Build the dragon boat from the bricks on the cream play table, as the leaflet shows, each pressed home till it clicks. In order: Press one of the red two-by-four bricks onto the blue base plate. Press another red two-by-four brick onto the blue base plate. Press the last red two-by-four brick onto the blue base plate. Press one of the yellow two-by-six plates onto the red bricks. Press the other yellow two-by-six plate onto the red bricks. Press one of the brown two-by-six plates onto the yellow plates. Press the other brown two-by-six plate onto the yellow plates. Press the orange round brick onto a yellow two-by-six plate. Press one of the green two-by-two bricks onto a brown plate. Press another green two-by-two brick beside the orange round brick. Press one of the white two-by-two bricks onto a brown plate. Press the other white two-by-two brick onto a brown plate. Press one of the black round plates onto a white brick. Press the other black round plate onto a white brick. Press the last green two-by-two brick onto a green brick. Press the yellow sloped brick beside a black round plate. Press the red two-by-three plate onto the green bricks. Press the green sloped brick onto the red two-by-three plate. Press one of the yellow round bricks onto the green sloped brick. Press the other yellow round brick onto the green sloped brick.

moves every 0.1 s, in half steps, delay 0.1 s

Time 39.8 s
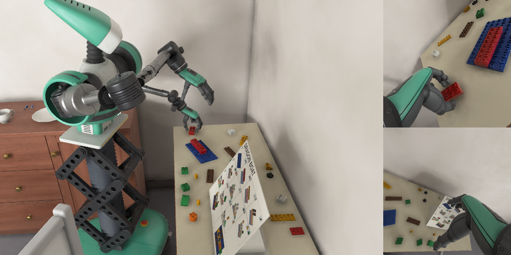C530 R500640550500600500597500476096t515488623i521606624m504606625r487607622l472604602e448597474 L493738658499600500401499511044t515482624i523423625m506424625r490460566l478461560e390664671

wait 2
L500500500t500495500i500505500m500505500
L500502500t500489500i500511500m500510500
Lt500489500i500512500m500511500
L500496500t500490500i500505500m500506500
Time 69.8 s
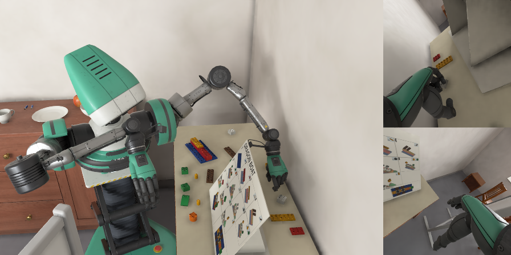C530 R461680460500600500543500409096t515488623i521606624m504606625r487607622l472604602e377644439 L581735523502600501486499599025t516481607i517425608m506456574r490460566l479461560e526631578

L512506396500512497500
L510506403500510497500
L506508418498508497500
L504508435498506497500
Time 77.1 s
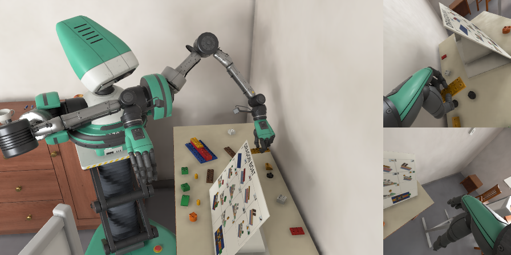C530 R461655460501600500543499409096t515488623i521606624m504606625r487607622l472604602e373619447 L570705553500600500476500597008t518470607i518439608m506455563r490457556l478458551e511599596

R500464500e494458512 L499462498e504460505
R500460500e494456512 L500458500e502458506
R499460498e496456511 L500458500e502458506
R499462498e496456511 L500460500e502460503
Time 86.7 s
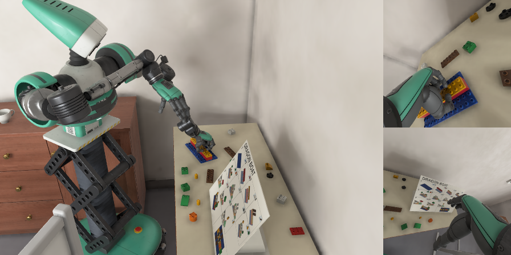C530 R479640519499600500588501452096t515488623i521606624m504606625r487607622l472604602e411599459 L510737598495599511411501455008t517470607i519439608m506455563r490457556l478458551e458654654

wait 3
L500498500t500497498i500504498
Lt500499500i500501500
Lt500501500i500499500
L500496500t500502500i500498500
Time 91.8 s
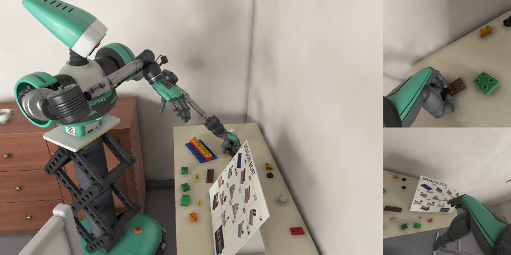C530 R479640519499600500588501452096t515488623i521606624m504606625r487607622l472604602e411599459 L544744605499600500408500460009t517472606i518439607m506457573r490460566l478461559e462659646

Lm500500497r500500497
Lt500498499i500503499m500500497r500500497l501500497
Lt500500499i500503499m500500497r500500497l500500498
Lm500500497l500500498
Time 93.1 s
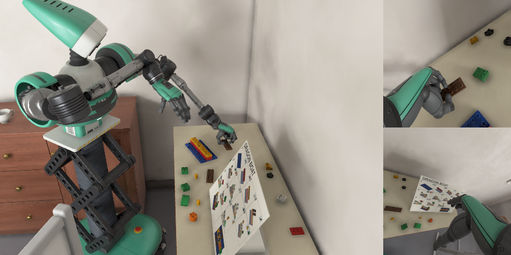C530 R479640519499600500588501452096t515488623i521606624m504606625r487607622l472604602e411599459 L535729605500600500401500485009t517471606i518439607m506456566r490458559l478459554e459641660

L430486501500538502500t500496498r500499498
L430492503498538502500t500496497i501506497
L428496503498536502500m500499499r500499499l500500499
L428498501500536502500
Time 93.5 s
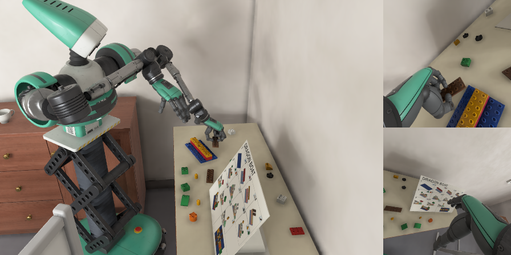C530 R479640519499600500588501452096t515488623i521606624m504606625r487607622l472604602e411599459 L522727605500600500400500509008t517470607i518438608m507456564r490457557l478458552e456631665

L430500503500536502500r499500499
L430500503498536502500
L430500503498536502500
L430500503500536502500
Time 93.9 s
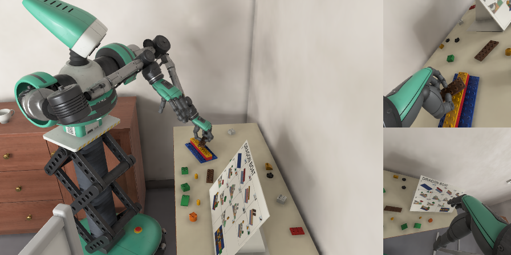C530 R479640519499600500588501452096t515488623i521606624m504606625r487607622l472604602e411599459 L505726605500600500408500539008t518470607i518438608m506455563r489457556l478459551e452617668

L430500505500536502500
L432500509500536500500
L440498519500536500500
L454498530498536502500
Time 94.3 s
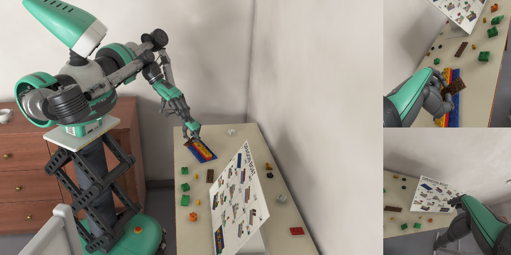C530 R479640519499600500588501452096t515488623i521606624m504606625r487607622l472604602e411599459 L492726606500600501420500560008t518470607i518438608m506455563r489457556l478459551e450611669

L492500538498536502500
L532502542500534502500
L552504540500534502500
L554508533500532502500
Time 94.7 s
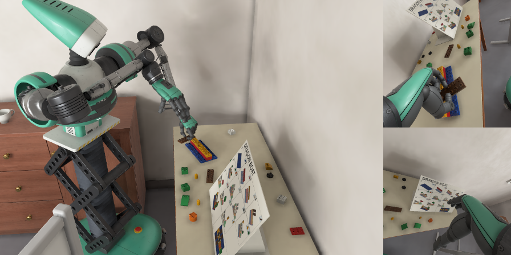C530 R479640519500600500588501452096t515488623i521606624m504606625r487607622l472604602e411599459 L489726613500600500439500579008t518470607i518438608m506455563r489457556l478459551e445609671

L546512528500526500500
L534518522500520500500
L520520510
L508520504500504500500
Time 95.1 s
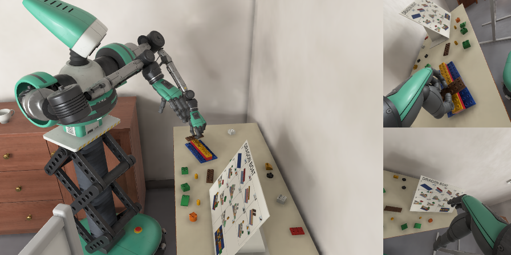C530 R479640519499600500588501452096t515488623i521606624m504606625r487607622l472604602e411599459 L500730620499600500458499591008t518470607i518438608m506455563r489457556l478459551e447618671

L502512502t499498498i501506497
L500504500t499500499i501504498
Lt499501499m500501501r500500501l501500501
Lm500501502r500501502l501501502
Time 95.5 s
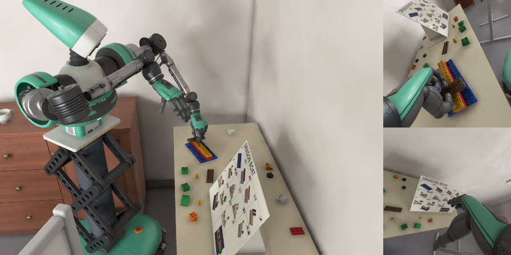C530 R479640519499600500588501452096t515488623i521606624m504606625r487607622l472604602e411599459 L500732620499600500458499591008t517470607i518438608m506455563r489457556l478459551e448619671

Lm500501503
Lt500499499r500501502
hold
hold
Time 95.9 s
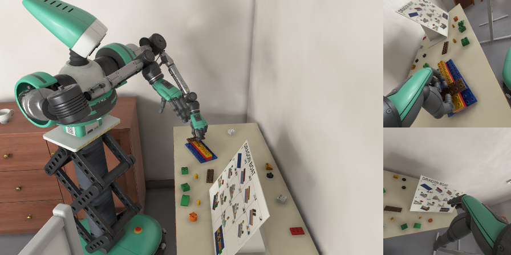C530 R479640519499600500588501452096t515488623i521606624m504606625r487607622l472604602e411599459 L500732620499600500458499591009t517471606i518439607m506456566r490458559l478460553e448619671

L502504496500496496500
L506512492500494492500
L504514494
L502510498500498498500
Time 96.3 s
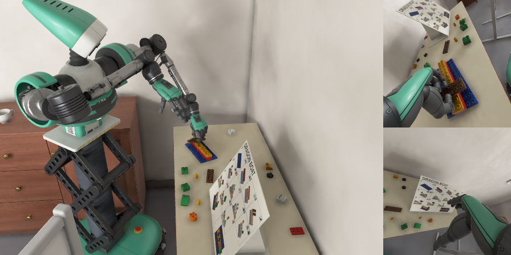C530 R479640519499600500588501452096t515488623i521606624m504606625r487607622l472604602e411599459 L501734619502600500456501590009t517471606i518439607m506456566r490459559l478460553e448620671

hold
hold
Li500502499l501500501
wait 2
L500506500
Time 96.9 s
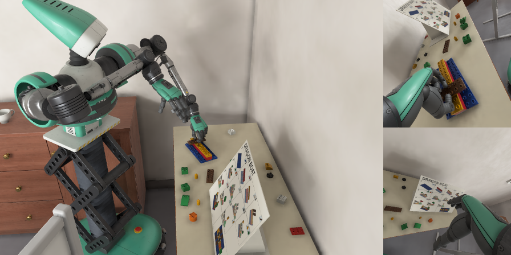C530 R479640519499600500588501452096t515488623i521606624m504606625r487607622l472604602e411599459 L501735619503600500456501590009t517471606i518439607m506456566r490459559l479460554e448621671

L500510500
L500514500
L500518500t500498499i500503499l500500499
L500520500t500497499i500504499m500500499r500499499l500499499
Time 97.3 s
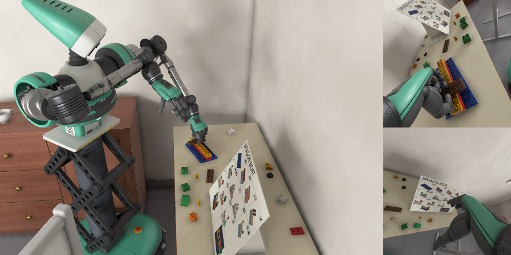C530 R479640519500600500588500452096t515488623i521606624m504606625r487607622l472604602e411599459 L501736619503600500456501590009t517471606i518439606m506456566r490459559l479460554e449621670

L500522500t501496499m500499498r500499498l500499498
L500522498i501506499r500499498
Lt501496499m500499498r500499498
L502514498l500500499
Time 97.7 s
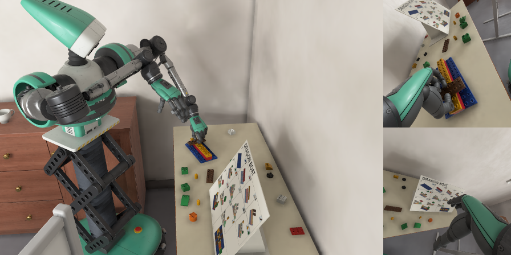C530 R478640519500600500588500452096t515488623i521606624m504606625r487607622l472604602e411599459 L501736619503600500455501589009t517470605i518437606m506455564r490457557l478459552e449622670

L500508498
L502504496m500500499r500500499
L502500496
L500500498
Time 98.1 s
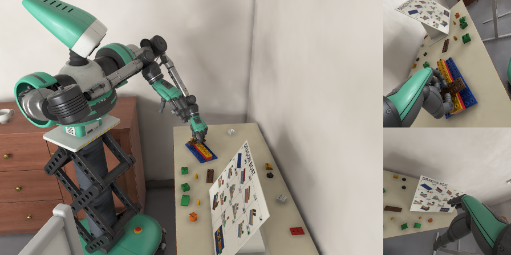C530 R479640519499600500588501452096t515488623i521606624m504606625r487607622l472604602e411600459 L501736619503600500456501590009t517470606i518438607m506455563r490457556l478459551e449621670

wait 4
L500500500t500498499i500503499
Lt500501500i500501500
Li500499500
L500500500t500502500i500498500
Lt500503500i500497500
Lt500503500i500496500
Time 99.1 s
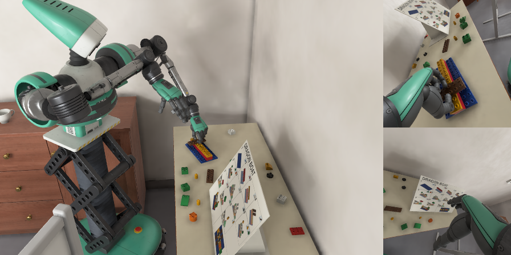C530 R479640519499600500588501452096t515488623i521606624m504606625r487607622l472604602e411599459 L501735619503600500455501590010t517471606i518437607m506455563r490457556l478459551e449621670

Lt500508500i499490500m500501504r500501502l500500502
Lt499509501i498489500m500502507r500502506l500501503
Lt500506500m500502507r500501505l501502506
Li499497500m500500506
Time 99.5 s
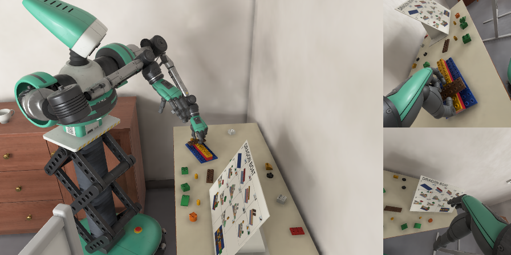C530 R479640519499600500588501452096t515488623i521606624m504606625r487607622l472604602e411599459 L501735619503600500455501590024t516480607i517426607m507456568r490459560l478460554e449621670

Lm500500505r500500502l500500503
Li500501500r500500502l500500502
Lr500500502
Lr500500502
L500494500l501500501
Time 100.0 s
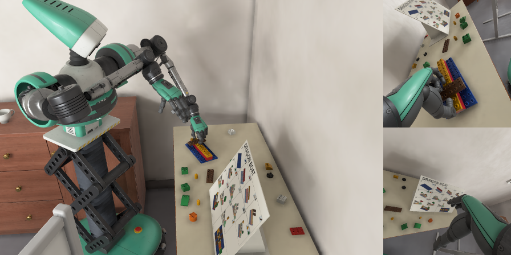C530 R479640519499600500588501452096t515488623i521606624m504606625r487607622l472604602e411599459 L501735619503600500455501590025t517481606i516425607m506457574r490459563l478461558e449621670

L500486500r500500502
L500482500r500501501
L500478500r500501501
L500480500
